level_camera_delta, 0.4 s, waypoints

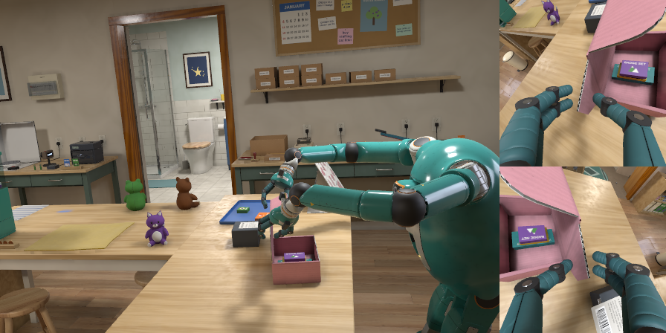R 43 539 1785, -45 70 -56, -89 -33 31, 29, tips 0 -24 146, 12 22 146, -12 22 147. L 25 535 1463, -40 69 60, 92 33 23, 29, tips 0 24 145, 12 -23 147, -12 -22 147. Base. Camera 732, -2 21 98, 100 8 0

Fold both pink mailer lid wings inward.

R500509492499501500501t500500500i500501500m500500500 L501510508499501501499t500499500i500500500m500499500
